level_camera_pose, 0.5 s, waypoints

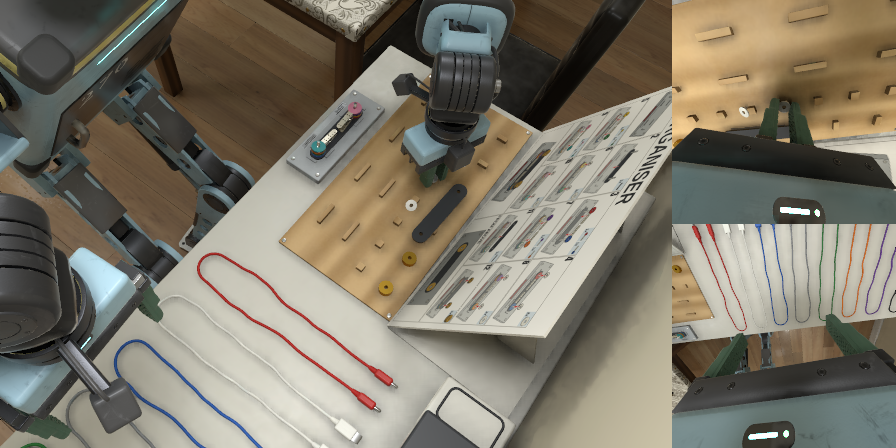R -189 541 141, 1 100 1, -53 1 -85, 110. L 165 795 499, 0 100 0, 87 0 50, 15. Base. Camera 813, 2 89 46, 100 -2 0
R453635285501600501447501415110 L541699375500600500587500550015 B500500500

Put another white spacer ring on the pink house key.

L539693377500600500585500552009
